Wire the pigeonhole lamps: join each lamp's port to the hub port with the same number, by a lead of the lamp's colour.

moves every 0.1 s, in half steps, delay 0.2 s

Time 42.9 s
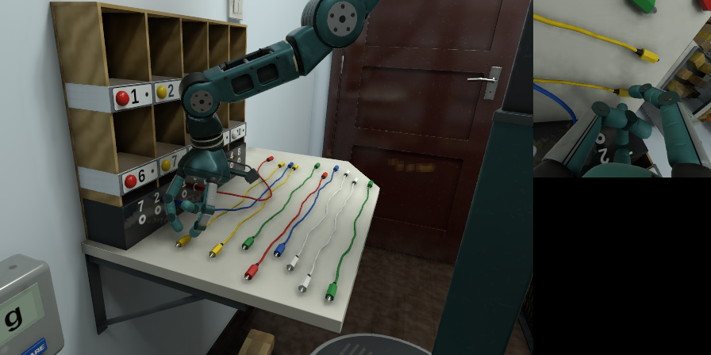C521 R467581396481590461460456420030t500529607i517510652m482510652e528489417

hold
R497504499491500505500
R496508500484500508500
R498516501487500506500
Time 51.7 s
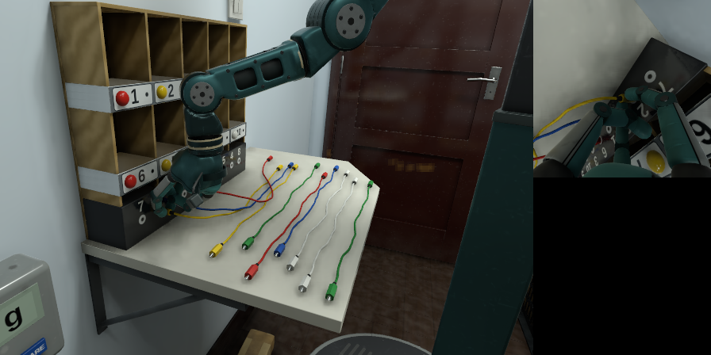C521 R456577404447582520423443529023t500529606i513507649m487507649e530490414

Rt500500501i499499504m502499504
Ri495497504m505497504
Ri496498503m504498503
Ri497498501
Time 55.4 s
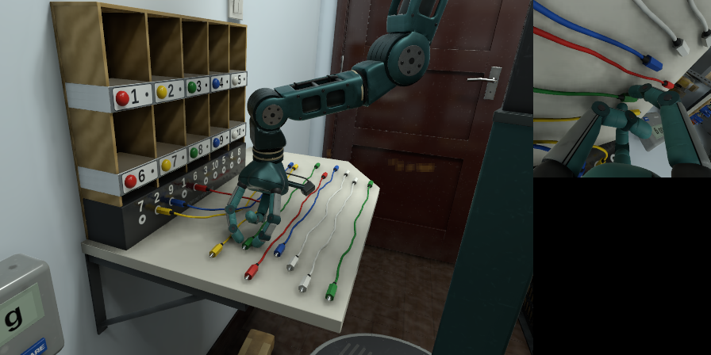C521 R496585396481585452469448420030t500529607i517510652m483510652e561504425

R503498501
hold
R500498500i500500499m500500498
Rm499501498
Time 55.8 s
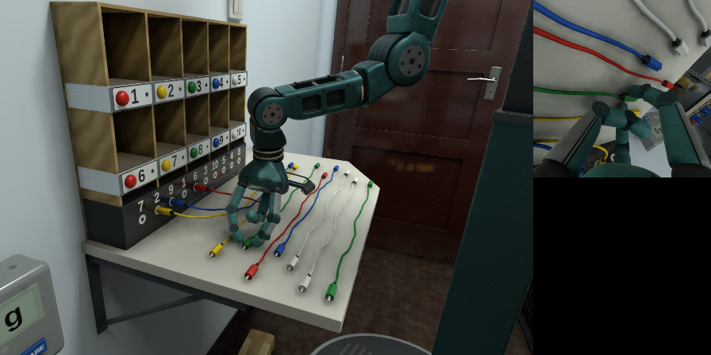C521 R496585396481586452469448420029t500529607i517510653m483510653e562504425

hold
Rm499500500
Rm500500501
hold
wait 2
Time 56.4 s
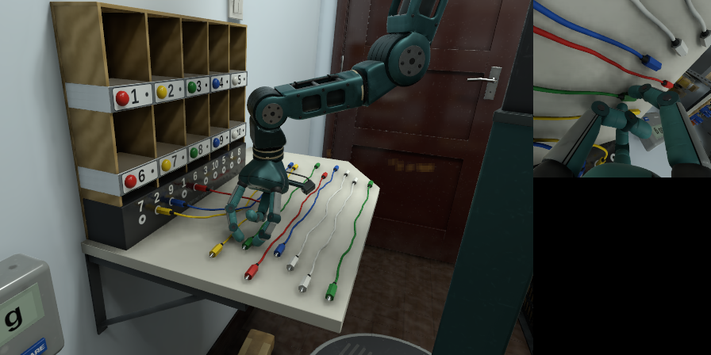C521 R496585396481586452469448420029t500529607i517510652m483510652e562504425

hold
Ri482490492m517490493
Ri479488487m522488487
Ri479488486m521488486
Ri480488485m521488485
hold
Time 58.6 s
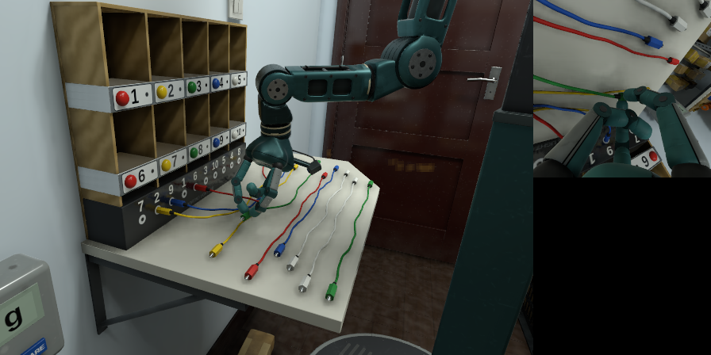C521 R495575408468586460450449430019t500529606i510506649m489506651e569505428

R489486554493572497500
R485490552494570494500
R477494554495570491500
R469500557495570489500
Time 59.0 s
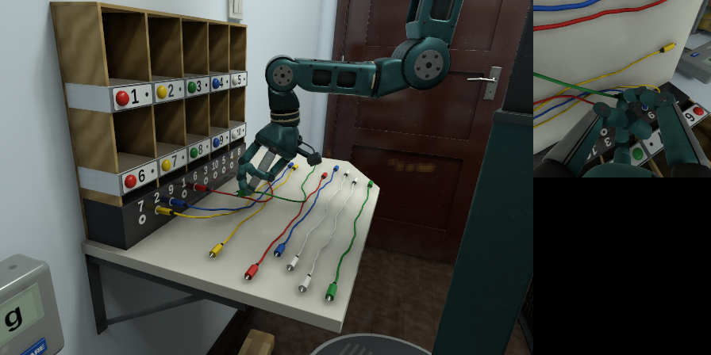C521 R494570422452585478421447469019t500529606i510506649m489506651e573505429

R460508557501566486500
R453516557505560485500
R454518547507544489500
R462516533506528491500
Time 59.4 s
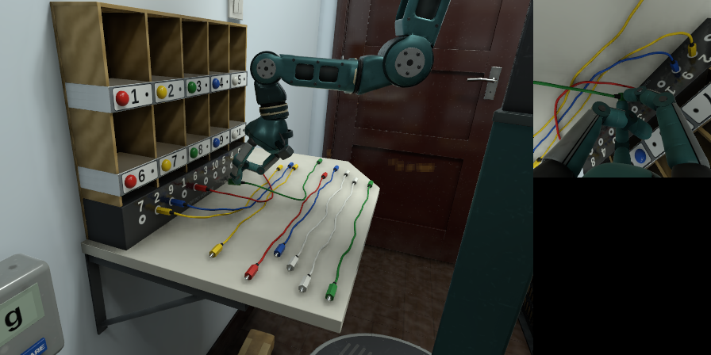C521 R487570435453588501413453515019t500529606i510506649m489506651e564504430

R478510518
R494502506502504499500
hold
hold
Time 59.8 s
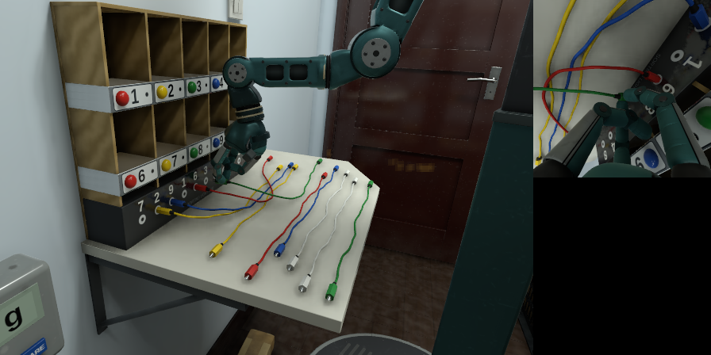C521 R479574443461591515415458533019t500529606i510506649m489506651e551501432

R488508503501498506500
R476516507504498510500
R477512509502498508500
R483504506
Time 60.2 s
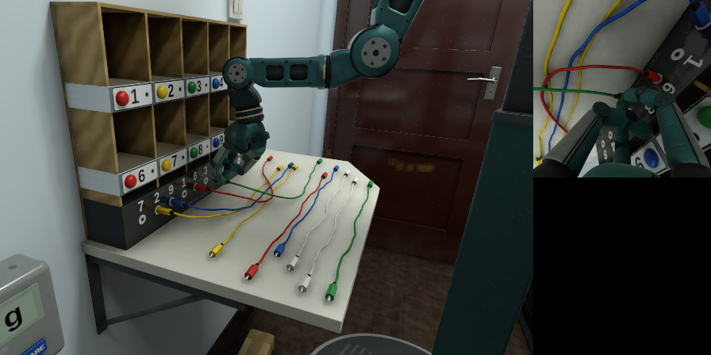C521 R478574443459590516416456533019t500529606i510506649m489506651e551501432

R485498507
R484496505
R486498504
hold
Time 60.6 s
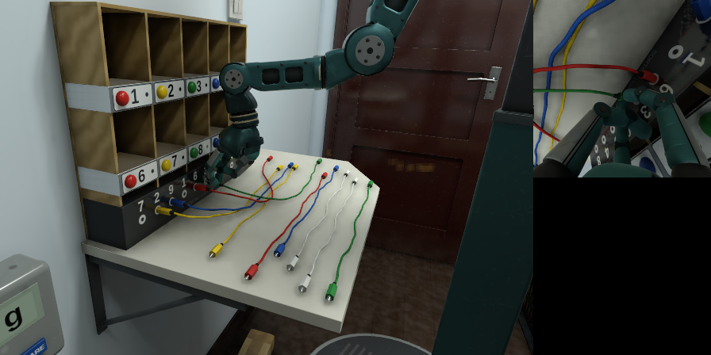C521 R475576444457589516417454532019t500529606i509505649m489507651e548500432

hold
hold
hold
hold
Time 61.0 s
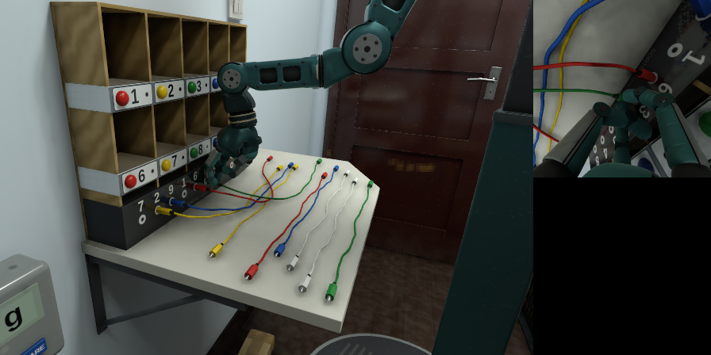C521 R474576445457589517417454532019t500529606i509505648m488507651e547500433

hold
hold
hold
hold
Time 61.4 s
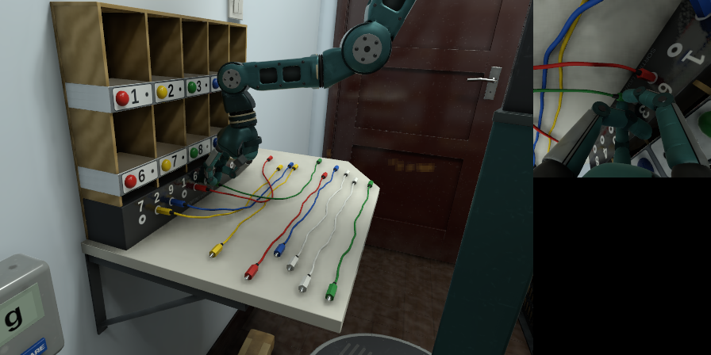C521 R474576445457589517417454532019t500529606i508505648m488507652e547500433

hold
R489496502
R488496503
R486496504
R486496504
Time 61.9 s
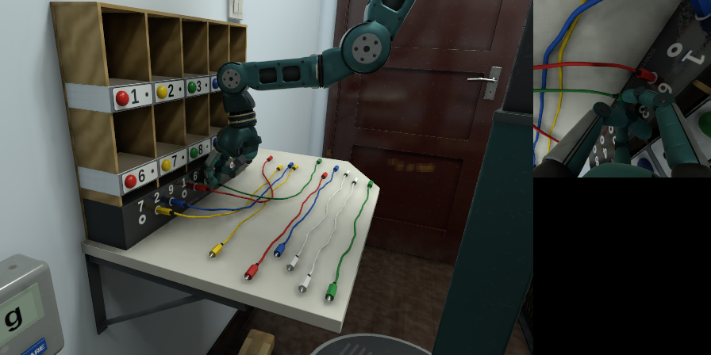C521 R474576445457589516417454532019t500529606i508505648m488507652e547500433

R484496505
R486498504
hold
hold
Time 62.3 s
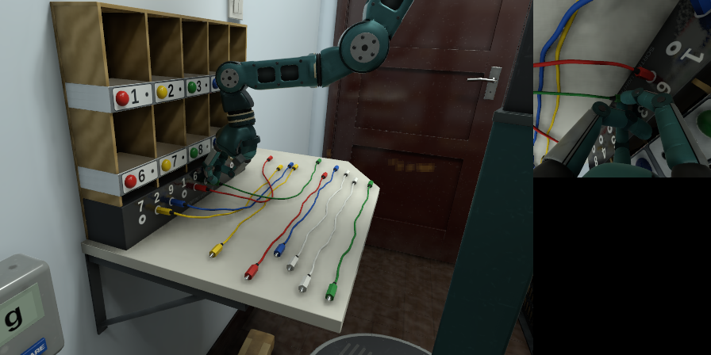C521 R473576445457589516417454532018t500529606i505503646m486508652e546499433

hold
hold
R486498504
R483496503
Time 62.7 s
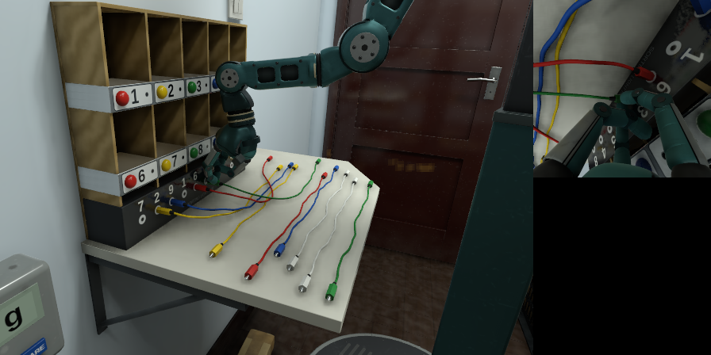C521 R473576445457589517417454532018t500529606i505503646m486508652e546499433

R482496502
R480498503
R488504500t500500501
R494506499
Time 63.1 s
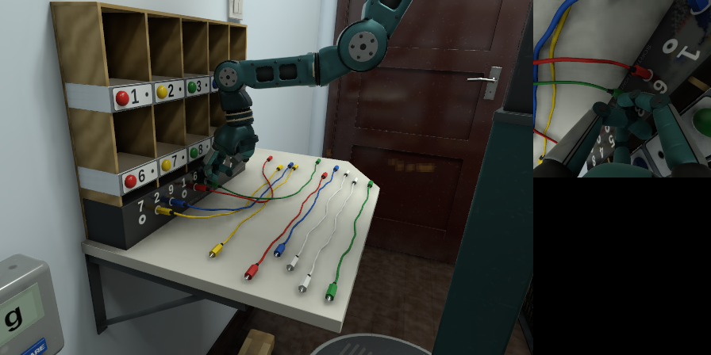C521 R471575446456588517418453532011t500529606i501501644m491505649e545499433

R497504499
R496504500m519489486
R495502503t500500499m520489485
R495500503
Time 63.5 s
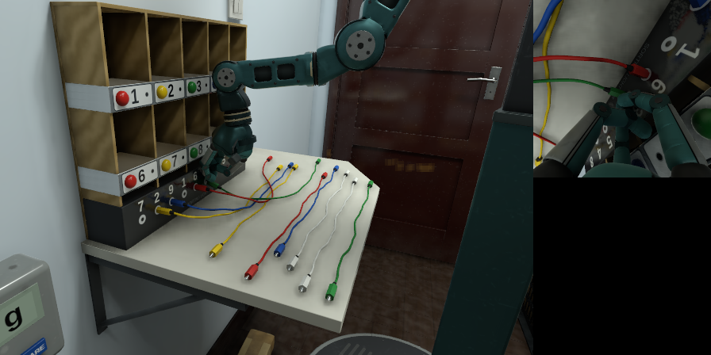C521 R471576446456588517418453532011t500529607i501501644m491505649e544498433

R496500500
R498502497
R506502494t500500501m520489485
R514502492
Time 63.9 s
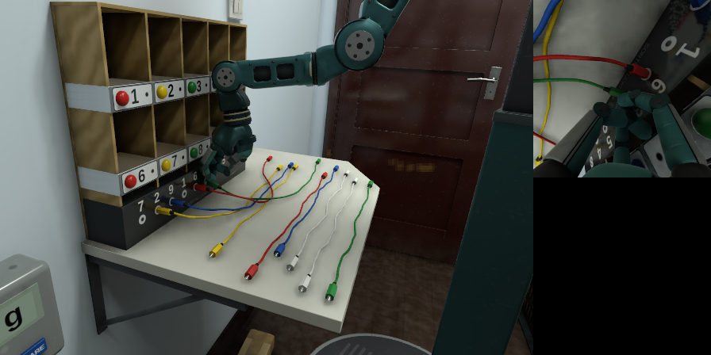C521 R471576446456588517418453532011t500529606i501501644m491505649e544498433

R515504493m520488484
hold
hold
hold
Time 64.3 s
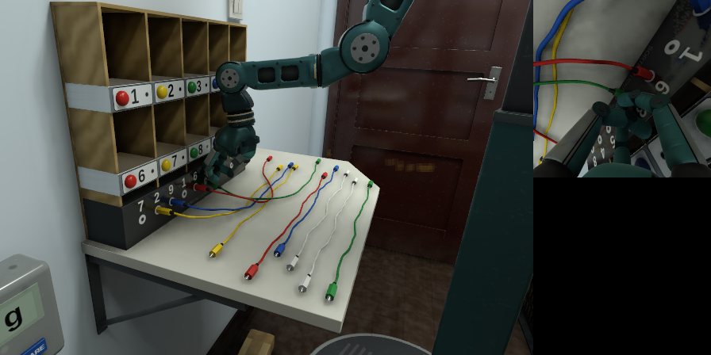C521 R473576445456588517418453532011t500529607i501501644m491505649e546499433

Rt500500499i508504508m500500501
R499500498i516509509m491505504
hold
Ri519511506m493504502
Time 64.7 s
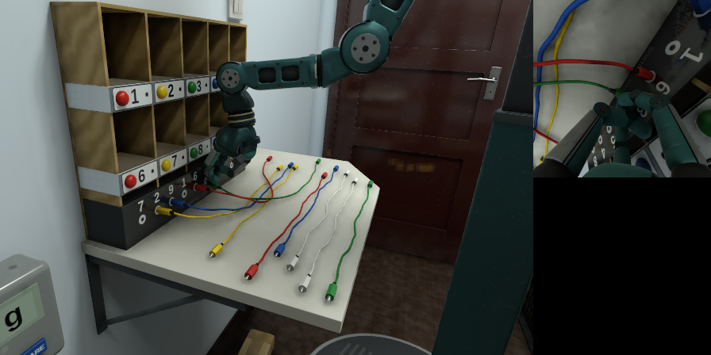C521 R473576445456588517418453532013t500529606i503502646m491505650e547500433

Ri511506503
Ri503501500
Rt500500501i497498499
hold
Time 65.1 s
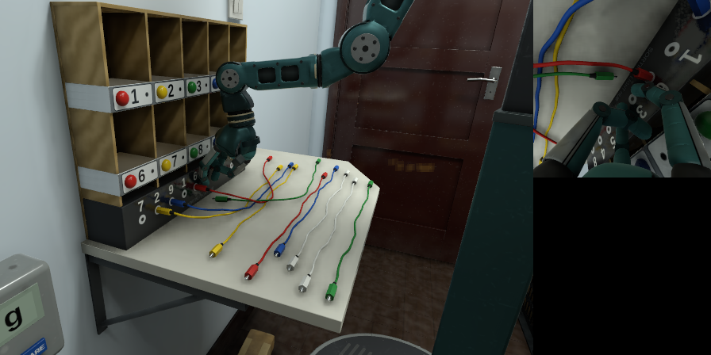C521 R473576445456588517417453532033t500529606i522512654m483510652e546500433

Ri497498499
hold
hold
R518500498496490505500
R536500497494478509500
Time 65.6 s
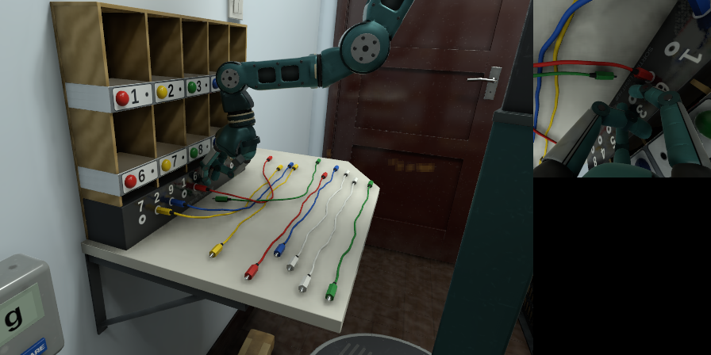C521 R473576445456588517418453532030t500529607i518510652m483510652e546499433

R546500495497466511500
R546500491505458511500
R539502483508466509500
R530502477507482507500
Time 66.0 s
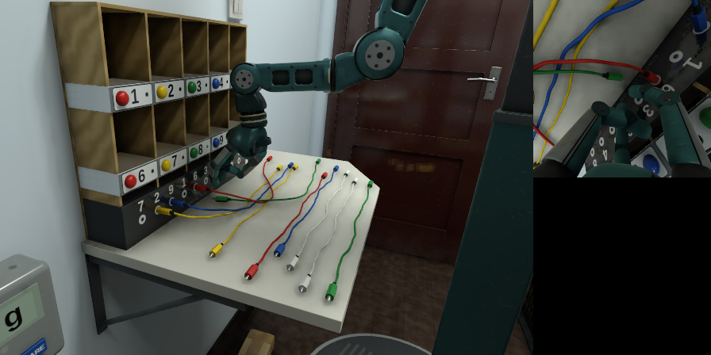C521 R478576444450586507416450520030t500529607i517510652m483510652e556503432

R517500482505494504500
hold
hold
hold
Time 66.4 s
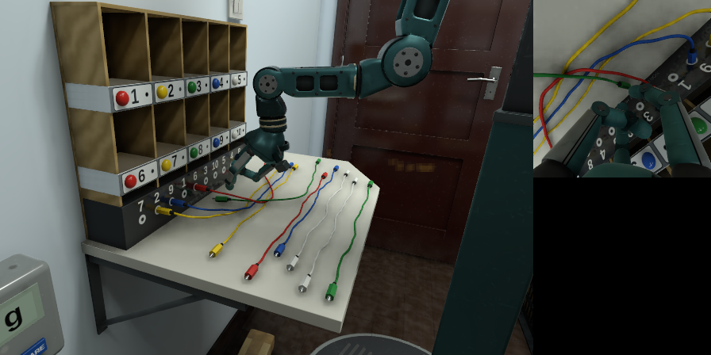C521 R485576440444583502417444504030t500529607i517510652m483510652e566505430

R492520502499494494500
R484538505500490488500
R477542505500492493500
R474536504
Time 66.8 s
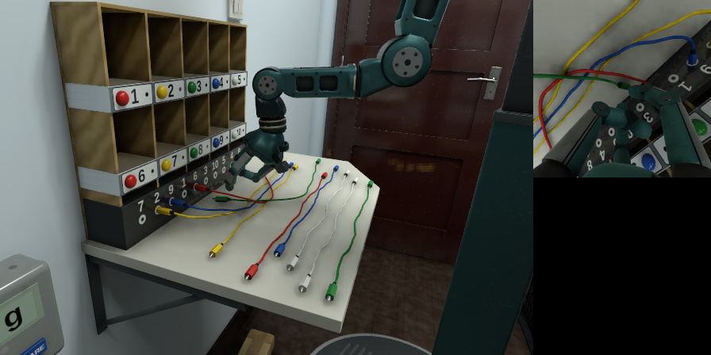C521 R485578440446584501416446502030t500529607i517510652m483510652e565504431

R485524502
R496514500
hold
Ri500500501m500500501
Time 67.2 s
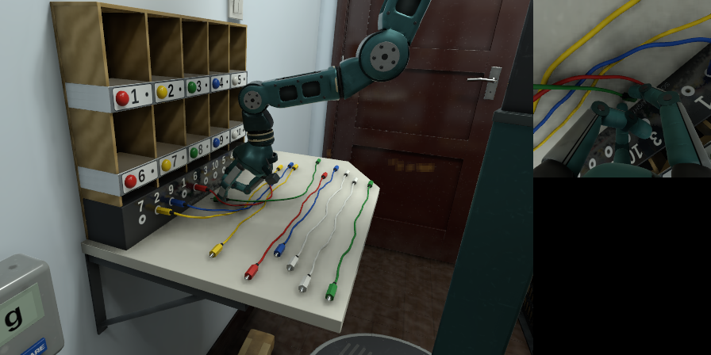C521 R480585441448586499414448499029t500529607i517510652m483510652e556503432

hold
Ri500500502
Rm500500501
R497502499
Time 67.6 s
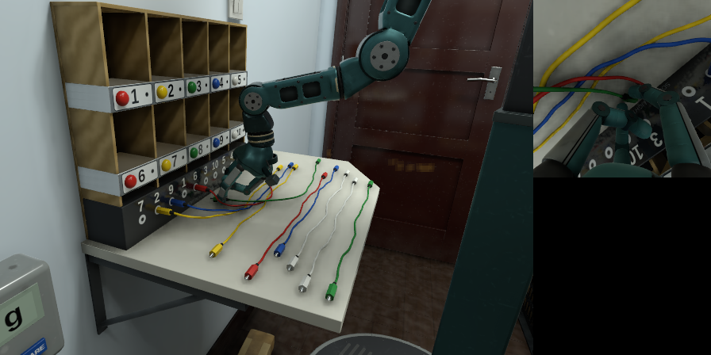C521 R480585441448585499415448499029t500529607i517510652m483510652e556502432

R493500500i501501501
Ri501501499m500500499
hold
Ri503502498m500500498
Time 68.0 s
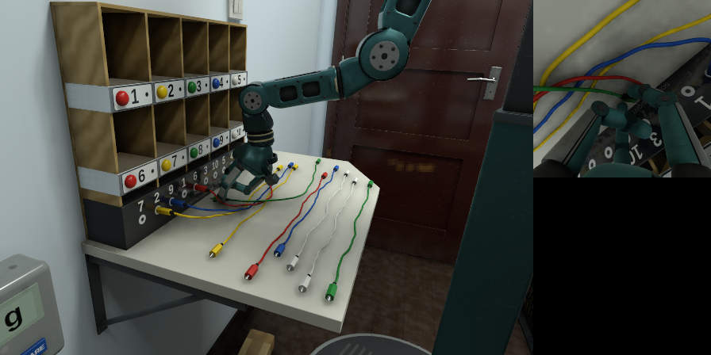C521 R480585441448586499414448499029t500529607i516509653m483510653e555502432

hold
Ri501501501
Rm500500501
hold
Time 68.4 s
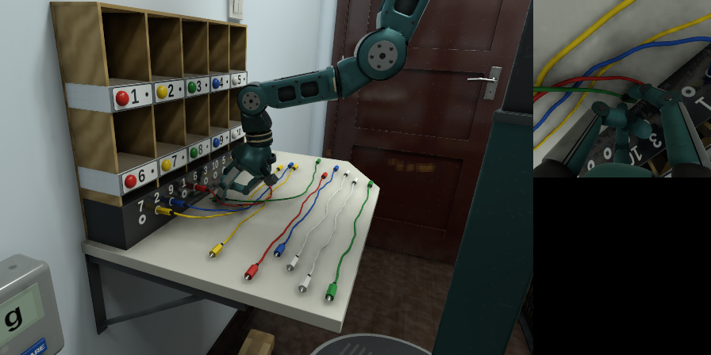C521 R480585441448586499414448499029t500529607i517510651m483510651e555502432

hold
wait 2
R500498500
hold
hold
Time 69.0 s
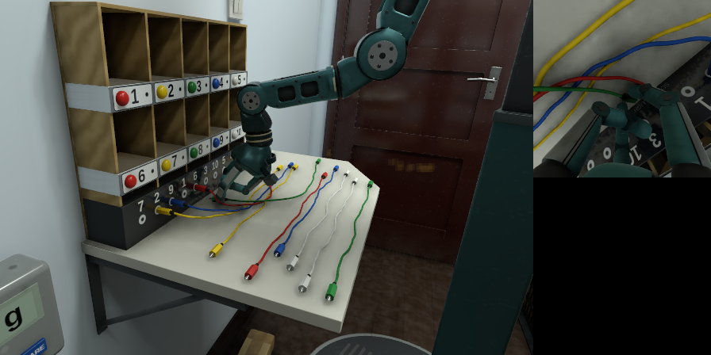C521 R479585441448586499414448499029t500529607i517510652m483510652e555502432

hold
Ri492495500m509495500
Ri479488487m521488487
Ri478488486m522488486
Ri479488485m521488485
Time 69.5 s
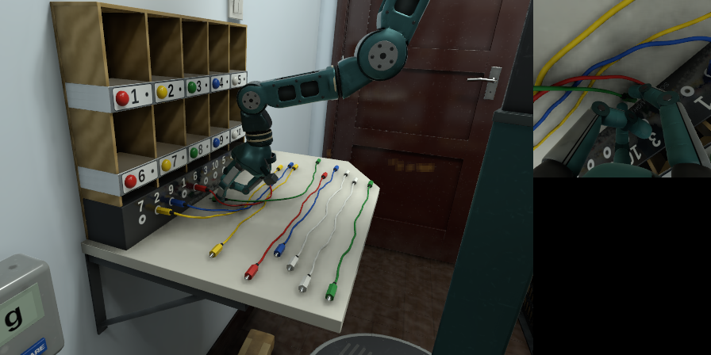C521 R479585441448586499414448499028t500529607i516509653m484509653e555502432

Ri479488485m521488485
hold
hold
Rt500500499
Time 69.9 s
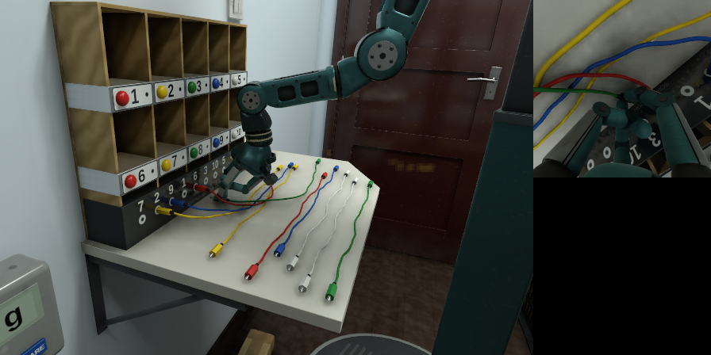C521 R479585441448586499414448499019t500529607i510506650m490506650e555502432

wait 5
R500494500
R511478498
R520462497499506498500
R510454505491528494500
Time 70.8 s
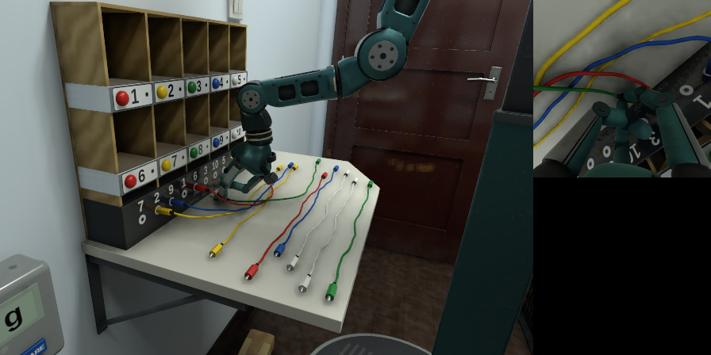C521 R480584441448586499414448499019t500529606i510506650m490506650e555502432

R491456512485550488500
R482470509494550487500
R485486502508538486500
R492496498508520490500
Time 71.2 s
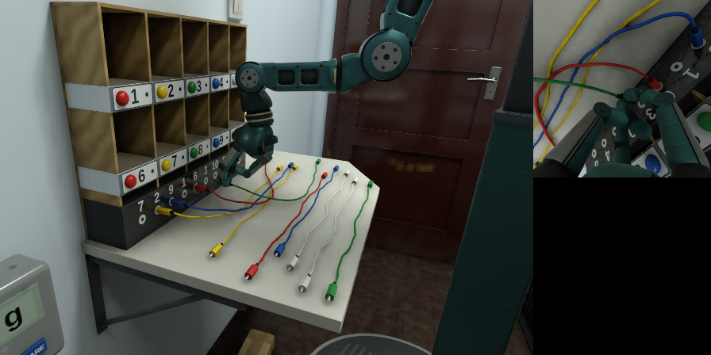C521 R481575443454589506414454524019t500529606i510506650m490506650e557503432

R497498499502506496500
hold
hold
hold
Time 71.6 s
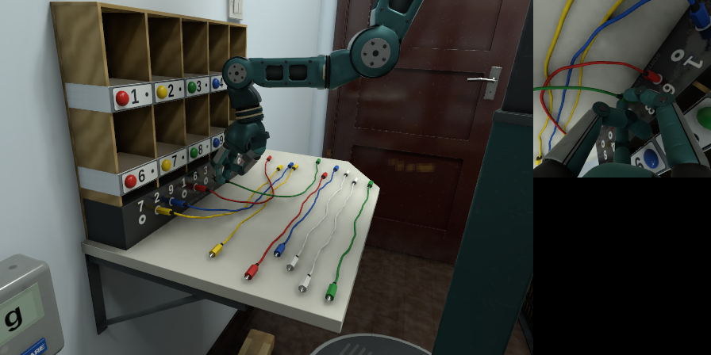C521 R479574443461591516416458533019t500529606i510506650m490506650e551501432

hold
R489512505500498500500
R479522508500496500500
R480516510500496500500
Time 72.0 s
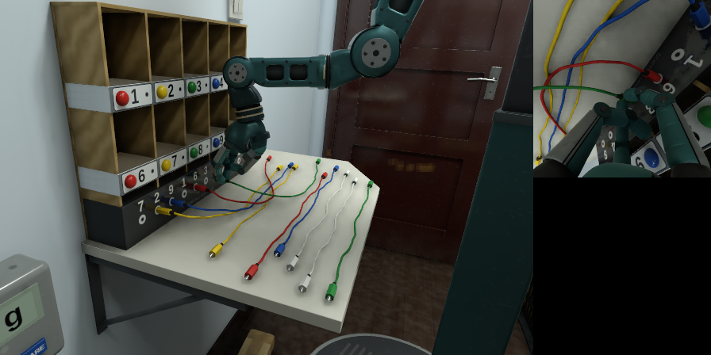C521 R479574443461591515415458533019t500529606i510506650m490506650e551501432

R484504508
R485500507
R484498505
R484496505
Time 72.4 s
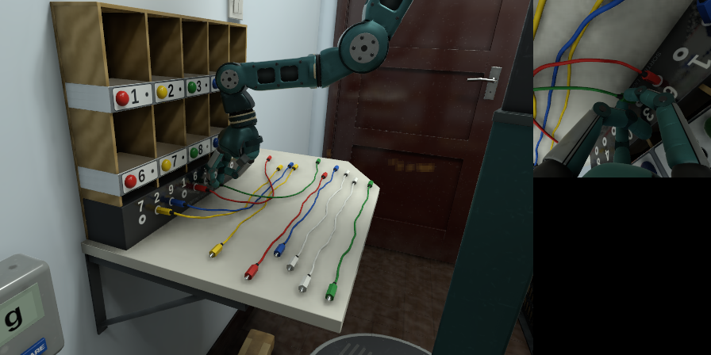C521 R475577444461591514415459531019t500529606i510506650m490506650e546499433

hold
hold
hold
R489498505
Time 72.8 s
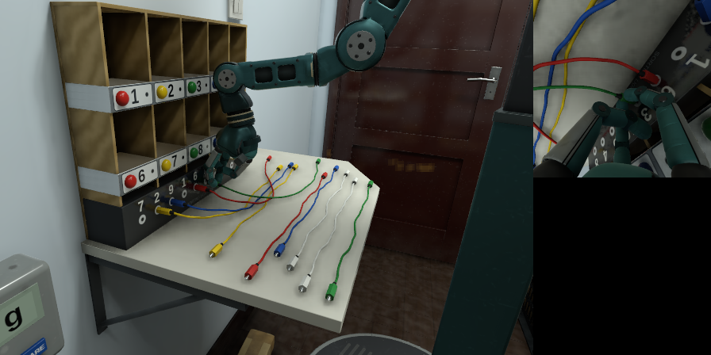C521 R474577445461591514414459531019t500529606i510506650m490506650e544499433

R486496504
R484496505
R483494506
R483496506
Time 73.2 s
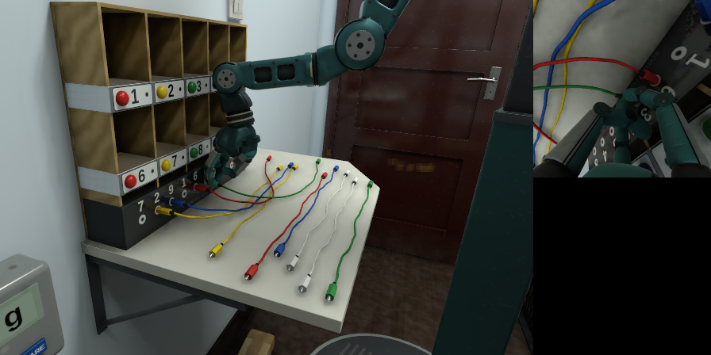C521 R474577445461591514414459531019t500529606i510506650m490506650e544498433

R484498508
hold
hold
hold
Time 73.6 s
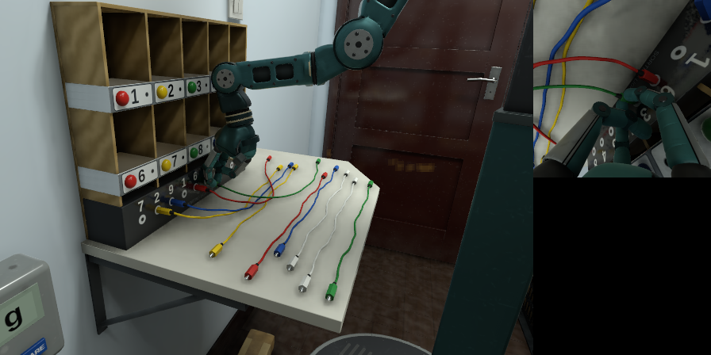C521 R474577445462591514414459531019t500529606i510506650m490506650e543498434

R483494506
R481492507
R478492506
R478494506
R483498506
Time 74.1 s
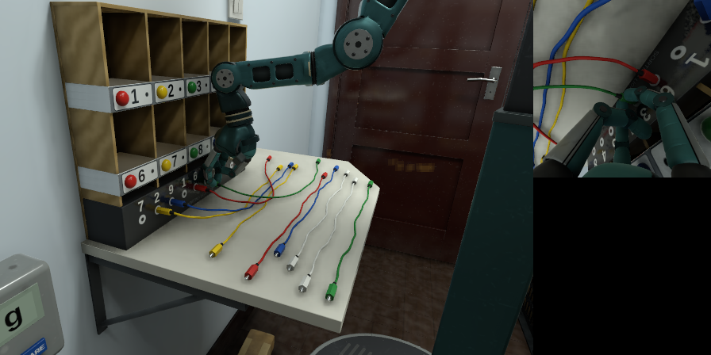C521 R474577445462591514414460531019t500529606i510506650m490506650e543498434

R481500507
R480500510
hold
R478498511t500500501
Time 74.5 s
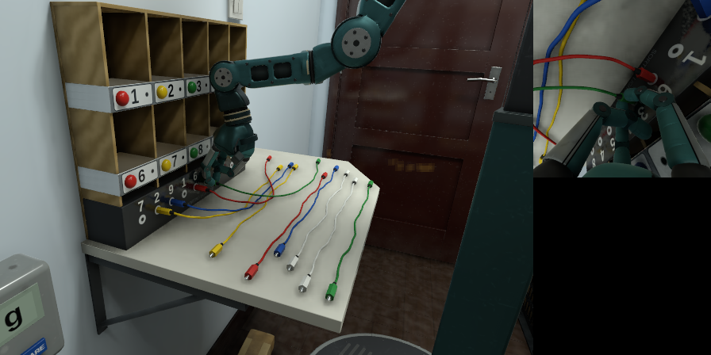C521 R473576445462591514414459531019t500529606i510506650m490506650e542497434

R477498512
R478498511
R481498507
R490500504
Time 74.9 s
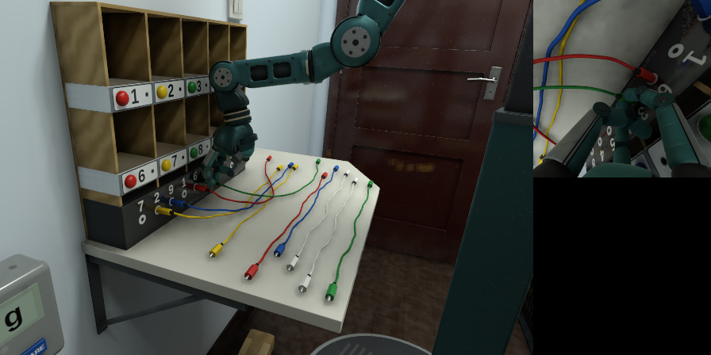C521 R473576445462592514414460531019t500529607i511506650m490506650e541497434

R500502500
R500502500
R500502500
hold
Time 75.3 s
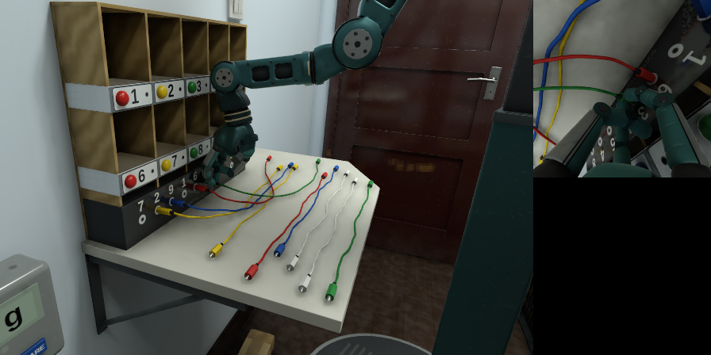C521 R473577445461591514415458531019t500529607i510506650m490506650e543498434

hold
Ri511506499m489506499
Ri510506498
Ri510506498m489506498
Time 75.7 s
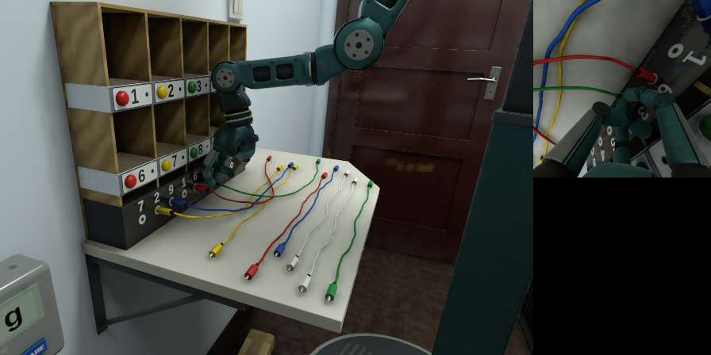C521 R473577445460591514415458531019t500529607i510506650m490506650e543498434

Rt500500499i508505501m492505501
Ri501501503m499500502
Ri498499504m503499504
Ri496498503
